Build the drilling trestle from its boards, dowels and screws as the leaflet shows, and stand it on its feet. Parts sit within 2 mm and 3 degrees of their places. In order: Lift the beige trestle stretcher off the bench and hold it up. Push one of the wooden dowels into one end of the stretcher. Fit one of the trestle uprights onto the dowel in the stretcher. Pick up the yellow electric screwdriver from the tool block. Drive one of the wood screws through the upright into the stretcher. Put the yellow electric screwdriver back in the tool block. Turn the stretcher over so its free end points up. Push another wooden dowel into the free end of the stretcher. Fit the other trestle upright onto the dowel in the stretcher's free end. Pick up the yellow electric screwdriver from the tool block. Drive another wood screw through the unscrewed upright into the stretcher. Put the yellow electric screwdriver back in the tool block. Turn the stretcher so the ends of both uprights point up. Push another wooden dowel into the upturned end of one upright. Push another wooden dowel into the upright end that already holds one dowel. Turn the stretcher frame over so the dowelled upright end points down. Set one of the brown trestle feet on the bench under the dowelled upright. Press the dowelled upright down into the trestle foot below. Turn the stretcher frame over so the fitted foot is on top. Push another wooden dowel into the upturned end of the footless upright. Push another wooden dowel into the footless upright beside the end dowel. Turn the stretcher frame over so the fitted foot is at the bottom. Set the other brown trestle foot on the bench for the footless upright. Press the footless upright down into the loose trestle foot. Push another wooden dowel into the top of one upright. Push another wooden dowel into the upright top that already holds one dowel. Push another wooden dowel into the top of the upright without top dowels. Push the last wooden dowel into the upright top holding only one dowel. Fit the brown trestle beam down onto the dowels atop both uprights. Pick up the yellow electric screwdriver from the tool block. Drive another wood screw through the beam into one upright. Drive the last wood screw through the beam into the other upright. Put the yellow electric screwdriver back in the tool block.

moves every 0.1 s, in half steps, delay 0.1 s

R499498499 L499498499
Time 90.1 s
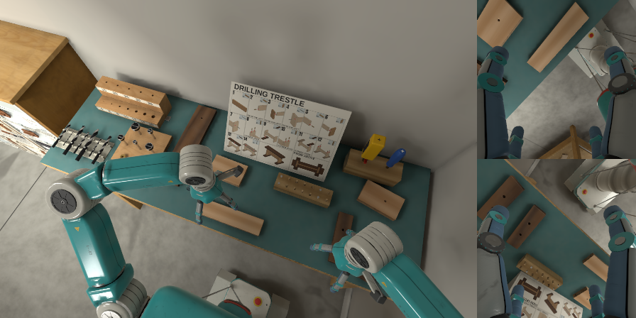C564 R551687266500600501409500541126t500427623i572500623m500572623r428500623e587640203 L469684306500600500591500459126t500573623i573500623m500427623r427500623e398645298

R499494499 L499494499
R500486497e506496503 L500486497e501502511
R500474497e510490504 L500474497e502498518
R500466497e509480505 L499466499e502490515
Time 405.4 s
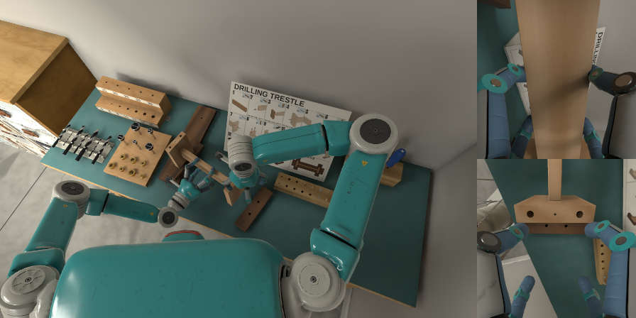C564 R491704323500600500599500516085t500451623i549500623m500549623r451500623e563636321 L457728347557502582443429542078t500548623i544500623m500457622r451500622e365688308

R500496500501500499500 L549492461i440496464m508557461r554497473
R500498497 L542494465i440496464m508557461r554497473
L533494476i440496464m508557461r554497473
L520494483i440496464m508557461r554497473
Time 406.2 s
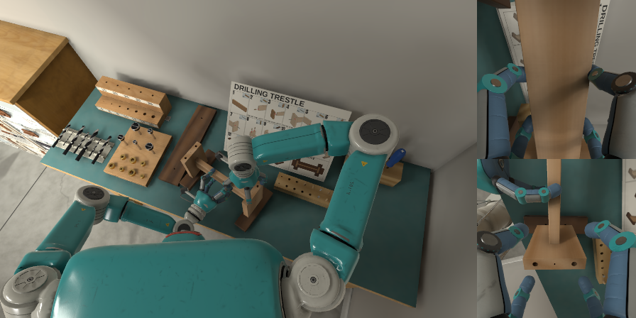C564 R491704323500600500599500516085t500451623i549500623m500549623r451500623e562636321 L470728337557502582443429542078t500548623i544500623m500457622r451500622e375695306

Rt500502500i497500500m500497500r502500500 Li440496464m508557461r554497473
R500498497t500505500i495500500m500495500r505500500 L501498499i440496464m508557461r554497473
R500502497i495500500m500495500 L503502500i440496464m508557461r554497473
R500504497500502500500t500505500i495500500m500495500r505500500 L506504500500502500500i440496464m508557461r554497473
R501504499t500505500i495500500m500495500r505500500 L506504500i440496464m508557461r554497473
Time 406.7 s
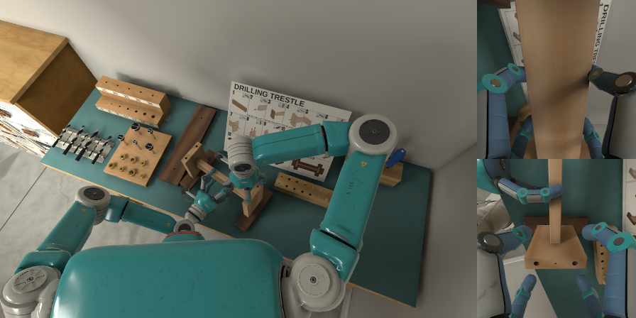C564 R491704323500600500599500515076t500455623i545500623m500545623r455500623e562637321 L470729338557502582443429542078t500548623i544500623m500457622r451500622e376696306

R501504499t500501500i499500500m500499500r501500500 L504506501i440496464m508557461r554497473e509498502
R500506497t500508499i488500498m500488498r512500498 L503506500501502501500i440496464m508557461r554497473
R500506497t500502500i497500500m500497500r502500500 L503502500i440496464m508557461r554497473
R500508497499502501500t500510499i485500498m500485498r515500498 L501502499i440496464m508557461r554497473
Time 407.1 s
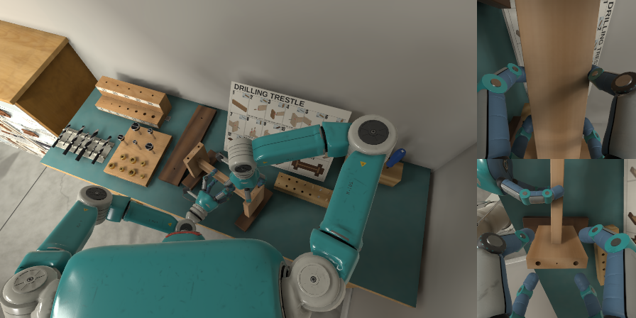C564 R492706323500600500599500515062t500462622i537500622m500537622r463500622e562638321 L471731338559502581444429543078t500548623i544500623m500457622r451500622e377696306

R500508497t500498501i503500501m500503501r497500501 L500502497i440496464m508557461r554497473
R501506496 L500502497i440496464m508557461r554497473
R498506496 L500502497i440496464m508557461r554497473
R498508496 L500502497i440496464m508557461r554497473
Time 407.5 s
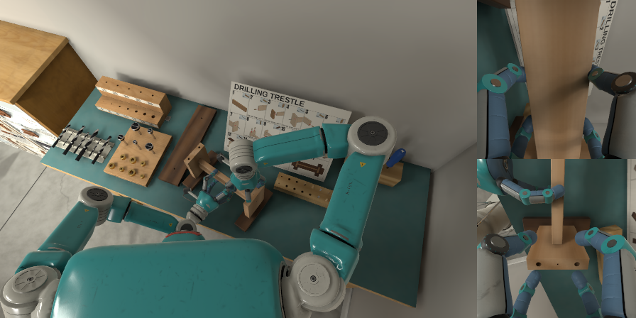C564 R492708323500600500599500514063t500461623i538500623m500538623r462500623e563639321 L471733338559502581443430543078t500548623i544500623m500457622r451500622e377696306

R500508497 Li440496464m508557461r554497473
R501508499 Li440496463m508557461r554497473
R501508499 Li440496463m508557461r554497473
R501506499 Li440496463m508557461r554497473
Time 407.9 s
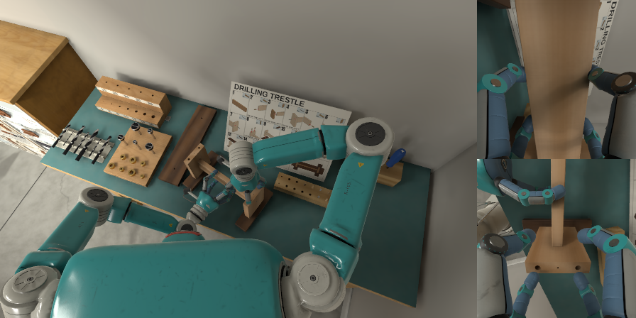C564 R491711323500600500599500514066t500460623i540500623m500540623r460500623e562641322 L471733338559502581443430543078t500548623i544500623m500457622r451500622e377697305

R500506497 Li440496464m508557461r554497474
R500508497 Li440496464m508557461r554497474
R501508499 L500498497i440496464m508557461r554497474
R501508499 L501500499i440496463m508557461r554497473
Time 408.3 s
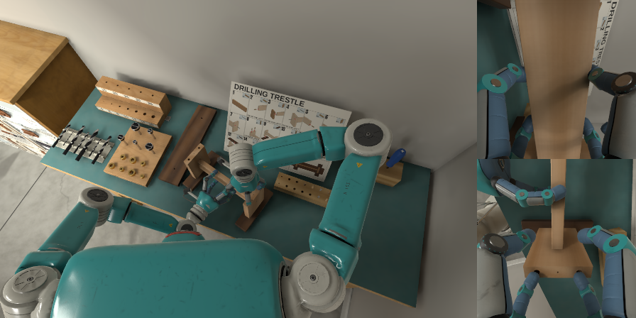C564 R491713323500600499599500514066t500460623i540500623m500540623r459500623e562642322 L471733338559502581443430543078t500548623i544500623m500457622r451500622e377697305

R501510499 L501500499i440496464m508557461r554497474
R501512499r501500500 L501500499i440496464m508557461r554497474
R501514499 L501500499i440496464m508557461r554497474
R501518499 L501502499i440496464m508557461r554497474
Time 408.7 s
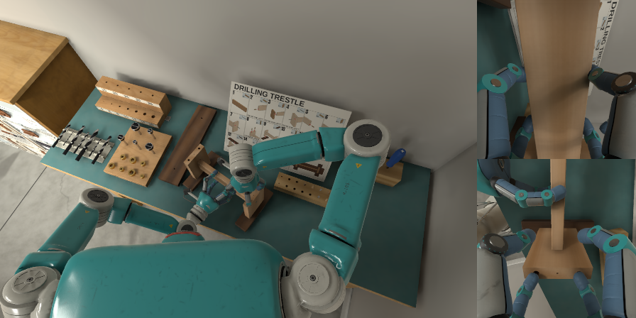C564 R491714323500600499599500514066t500460623i540500623m500539623r459500622e562643322 L471734338559501581443430543078t500548623i544500623m500457622r451500622e378697305

R501520499r502500502e499506501 Li440496464m508557461r554497474
R501520499 L501502499i440496464m508557461r554497474
R501524499r503500503 Li440496464m508557461r554497474
R501526499504502501500 Li440496464m508557461r554497474
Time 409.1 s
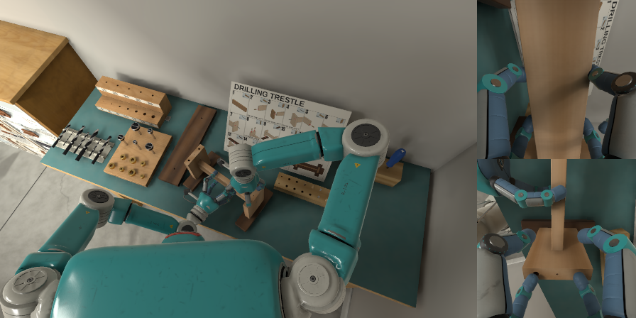C564 R491715323500600498599500514066t500460623i540500623m500539623r458500621e561643322 L471734338559501581443429542078t500548623i544500623m500457622r451500622e378698305

R501530499m500502501r504500503 Li440496464m508557461r554497474
R501534499r504500504 Li440496464m508557461r554497474
R501536499r505500504 Li440496464m508557461r554497474
R500498500501502501500 L500496500500500500500i440496464m508557461r554497474
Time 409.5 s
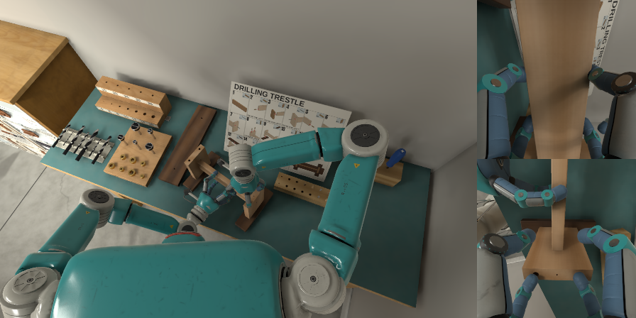C564 R491715323501600497599500515066t500460623i540500623m500539623r458500621e561643322 L471735338559501581443429542078t500548623i544500623m500457622r451500622e378698305

R500496500504502501500r505500505 Li440496464m508557461r554497474
R500502500r503500502 Li440496464m508557461r554497474
Rm500501500r499500500 L500496500i440496464m508557461r554497474
Li440496464m508557461r554497474
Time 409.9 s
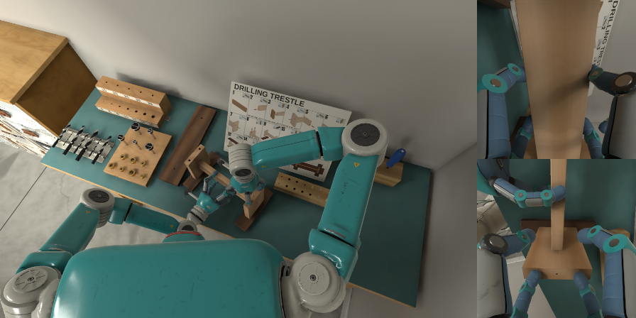C564 R491715323501600498599500514066t500460623i540500623m500540623r463500625e561643322 L471735338559501581443429542078t500548623i544500623m500457622r451500622e378698305

Rr497500499 Li440496464m508557461r554497474
R501498499503502503500t500507500i493500500m500493500r503500499 Li440496464m508557461r554497474
R501492499t500512500i488500500m500488500r502500499 Li440496464m508557461r554497474
R500484497t500512500i488500500m500488500 Li440496464m508557461r554497474
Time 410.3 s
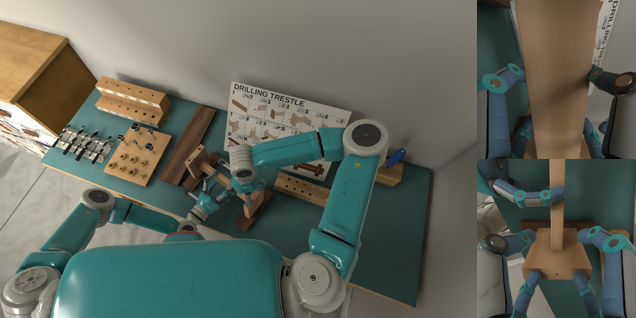C564 R492715323500600499599500513062t500463623i538500623m500538623r463500624e562643322 L471735338559501581443429542078t500548623i544500623m500457622r451500622e378698305

R497474497t500513500i488500500m500500499r501500500 Li440496464m508557461r554497474
R510468501501498499500t500513500i488500500 Li440496464m508557461r554497474
R539470511501496499500t500507500i488500500m500507500 Li440496464m508557461r554497474
R566476519501494501500t500506500i495500500 Li440496464m508557461r554497474
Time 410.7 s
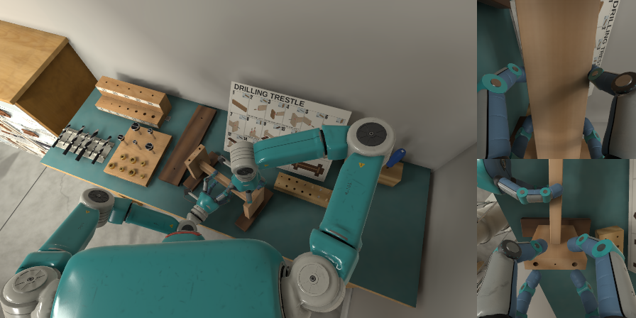C564 R495709324500600500599500515043t500480624i522500623m500536623r464500624e566639320 L471735338559502581443429543078t500548623i544500623m500457622r451500622e378698305

R585488523500490503500i495500500 Li440496464m508557461r554497474
R592498527500488500500t500507497i493500496m500490498r510500497 Li440496464m508557461r554497474
R593506528500490500500t500501500i498500500m500498500r502500500 Li440496464m508557461r554497474
R591518528500490500500i499500500m500491500r510500500 Li440496464m508557461r554497474
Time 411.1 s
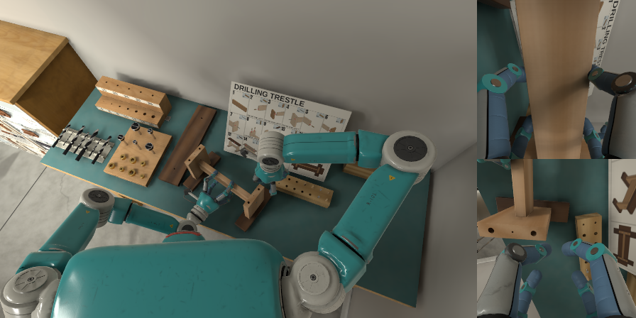C564 R514708330499600500598501522034t500485622i515500622m500533622r469500622e582637307 L471735338559502581443429543078t500548623i544500623m500457622r451500622e378698305

R588534526500488500500t500498501m500489501r510500501e547502451 Li440496464m508557461r554497474
R580548524501488499500r512500500e534510463 Li440496464m508557461r554497474
R575558522503490500500m500488500r511500500e524518471 Li440496464m508557461r554497474
R570562521501490501500m500494500r506500500 Li440496464m508557461r554497474
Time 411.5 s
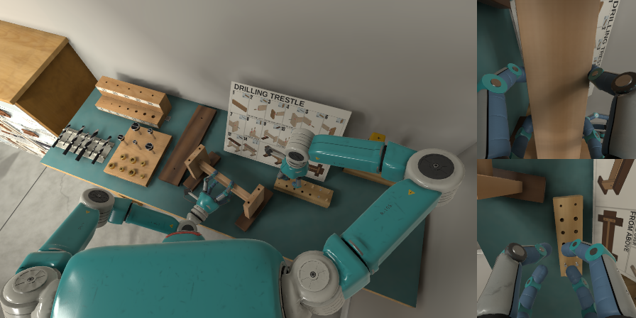C564 R531717335499600501596501529028t500483623i517500623m500524624r477500623e588638300 L471735338559502581443429543078t500548623i544500623m500457622r451500622e378698305

R563558517500490500500m500494500r505500500 Li440496464m508557461r554497474
R552546515501492499500t500509496i487500494m500488494r512500494 Li440496464m508557461r554497474
R534530510500494500500t500500501i499500500m500497500r502500500 Li440496464m508557461r554497474
R519516503t500499500i501500500 Li440496464m508557461r554497474
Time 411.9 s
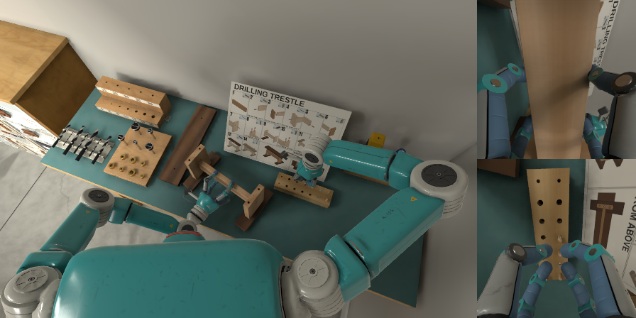C564 R544730339499600501593501536012t500488621i511500620m500513621r488500621e592643295 L471735338559502581443429543078t500548623i544500623m500457622r451500622e378698305

Rt500495502i506500503 Li440496464m508557461r554497474
R500498500503500500500m500502501 Li440496464m508557461r554497474
R500496500i502500501 Li440496464m508557461r554497474
Rr499500500 Li440496464m508557461r554497474
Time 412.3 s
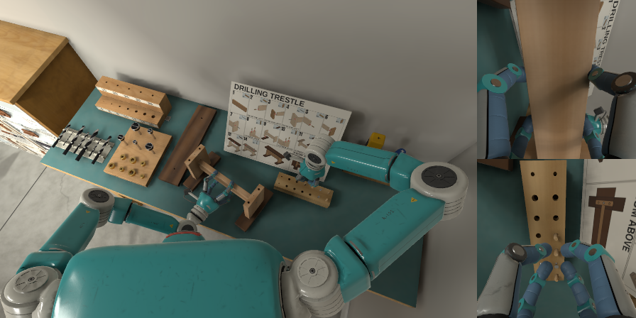C564 R545731340499600502593501536020t500483623i516500623m500517623r484500623e593643295 L471735338559502581443429543078t500548623i544500623m500457622r451500622e378698305

R499502499 Li440496464m508557461r554497474
R499514499499500499500 Li440496464m508557461r554497474
R499528499 Li440496464m508557461r554497474
R499542499499498499500 Li440496464m508557461r554497474
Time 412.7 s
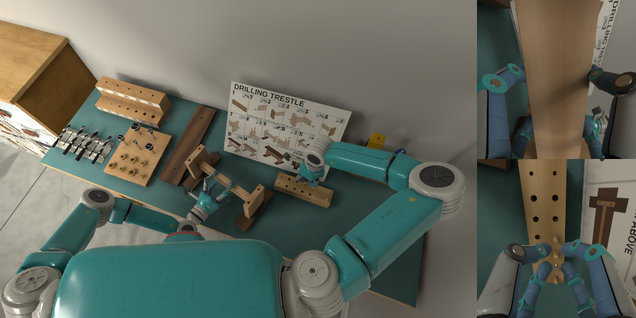C564 R545733340499600501593500536020t500483623i517500623m500517623r483500623e592644295 L471735338559502581443429543078t500548623i544500623m500457622r451500622e378698305

R500546497499498499500 Li440496464m508557461r554497474
R500540497 Li440496464m508557461r554497474
R499530499 Li440496464m508557461r554497474
R501520499 Li440496464m508557461r554497474
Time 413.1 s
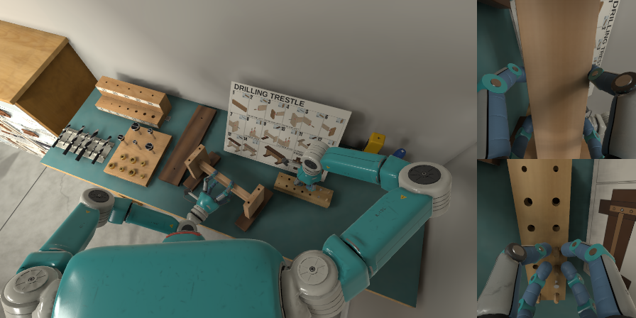C564 R545743340500600500593500537020t500483623i517500623m500517623r483500623e590651298 L471735338559502581443429543078t500548623i544500623m500457622r451500622e378698305

R500510497 Li440496464m508557461r554497474
Li440496464m508557461r554497474
R500498500 Li440496464m508557461r554497474
Li440496464m508557461r554497474
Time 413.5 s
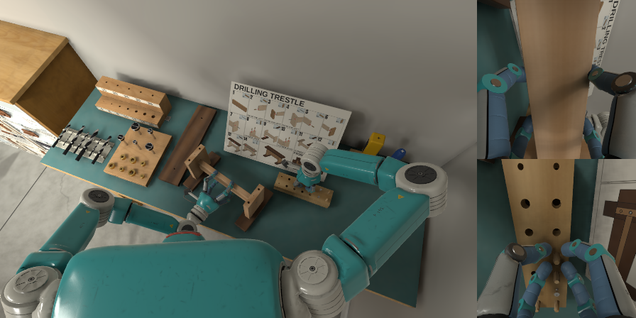C564 R545745339500600500593500537020t500483623i517500623m500517623r483500623e590652299 L471735338559502581443429543078t500548623i544500623m500457622r451500622e378698305

Li440496464m508557461r554497474
Rt500505500i495500500m500494500r505500500 Li440496464m508557461r554497474
Li440496464m508557461r554497474
Rt500506500i495500500r505500500 Li440496464m508557461r554497474
Rt500506500i494500500m500494500r506500500 Li440496464m508557461r554497474
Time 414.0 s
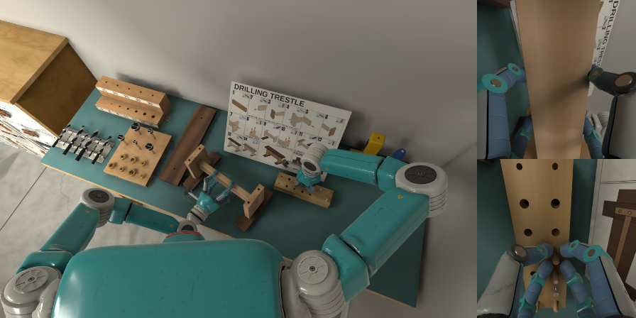C564 R545745340500600500593500537013t500487623i513500623m500513624r487500623e590652299 L471735338559502581443429543078t500548623i544500623m500457622r451500622e378698305

Rt500505500i494500500m500494500r506500500 Li440496464m508557461r554497474
Rt500506500i494500500m500494500r506500500 Li440496464m508557461r554497474
Rt500501499i494500499m500498499r502500499 Li440496464m508557461r554497474
Rt500507496i490500494m500489494r511500494 Li440496464m508557461r554497474
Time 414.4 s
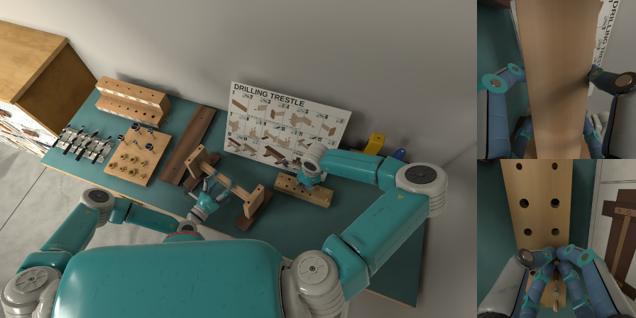C564 R545745340500600500593500537005t500491624i509500624m500510625r490500624e590652299 L471735338559502581443429543078t500548623i544500623m500457622r451500622e378698305

Rt500515490i479500485m500477484r522500485 Li440496464m508557461r554497474
Rt500522484i471500475m500469475r531500475 Li440496464m508557461r554497474
Rt500522484i471500476m500469474r531500474 Li440496464m508557461r554497474
Rt500521485i472500477m500469475r531500475 Li440496464m508557461r554497474
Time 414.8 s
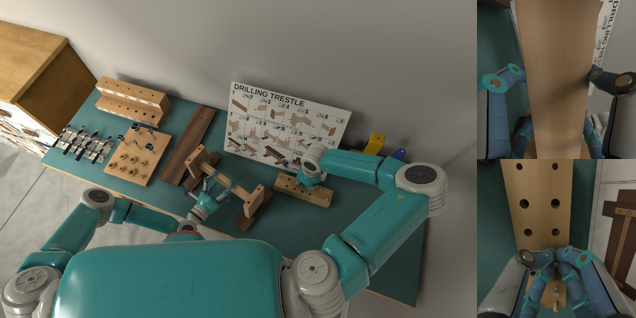C564 R545745340500600500593500537001t500493623i506500622m500508623r491500623e590652299 L471735338559502581443429542078t500548623i544500623m500457622r451500622e378698305

R500494497i473500478 Li440496464m508557461r554497474
R500490497 Li440496464m508557461r554497474
R500482500 Li440496464m508557461r554497474
R500468500 Li440496464m508557461r554497474
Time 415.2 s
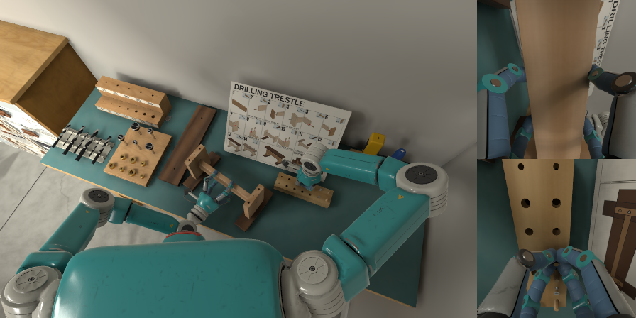C564 R545744339500600500593500537001t500493622i506500622m500508623r491500623e590652298 L471735338559502581443429542078t500548623i544500623m500457622r451500622e378698305

R499454499 Li440496464m508557461r554497474
R500442497 Li440496464m508557461r554497474
R494438495e504464493 Li440496464m508557461r554497474
R477446487499504499500 Li440496464m508557461r554497474
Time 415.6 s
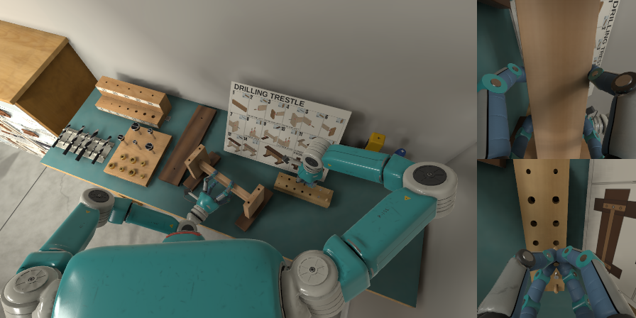C564 R545734340500600500593500537001t500493622i506500622m500508623r491500623e592644296 L471735338559502581443429542078t500548623i544500623m500457622r451500622e378698305

R464454481499508499500 Li440496464m508557461r554497474
R461456478500508500500 Li440496464m508557461r554497474
R458452475500508500500 Li440496464m508557461r554497474
R448444471500508500500 Li440496464m508557461r554497474
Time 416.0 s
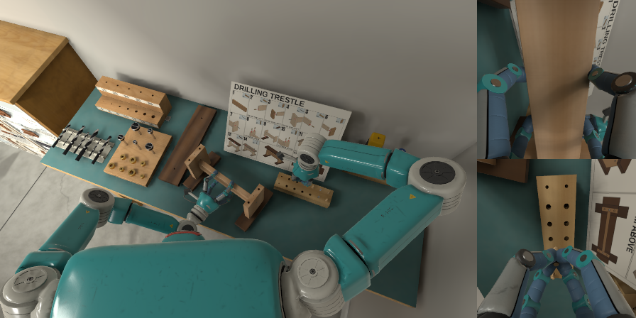C564 R537724336500600500595500532001t500493622i506500622m500508623r491500623e591640297 L471735338559502581443429542078t500548623i544500623m500457622r451500622e378698305

R438442468500508500500 Li440496464m508557461r554497474
R435450465500508500500i473500479m499469475r531500474 Li440496464m508557461r554497474
R435458465500508500500m499469475 Li440496464m508557461r554497474
R436464466499508501500m499469475e466488534 Li440496464m508557461r554497474
